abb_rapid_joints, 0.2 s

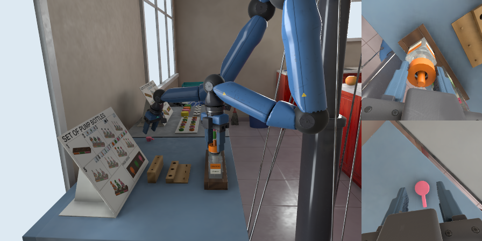R joints 12 23 62 -12 -60 27, 646 -378 66, 38 -27 -88, -58 -82 0, 52. L joints -28 -18 130 0 -111 73, 287 106 148, 0 0 -100, 71 -70 1, 46. Torso joints 831. Base. Camera 292 1052 499, 12 -96 -26, -99 -11 -5
T_ROB_R: MoveAbsJ [12.0,23.4,62.0,-12.3,-59.9,27.2], vmax, fine, tool0;
T_ROB_R: g_MoveTo 52.1;
T_ROB_L: MoveAbsJ [-27.9,-17.9,129.6,0.1,-111.3,73.1], vmax, fine, tool0;
T_ROB_L: g_MoveTo 45.7;
Set_torso [830.7];
Set_base [0.0,0.0,0.0];

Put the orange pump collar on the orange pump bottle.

T_ROB_L: MoveAbsJ [-27.6,-17.8,128.6,0.3,-110.9,72.5], vmax, fine, tool0;
T_ROB_L: g_MoveTo 31.4;
Set_base [-0.1,0.0,0.0];
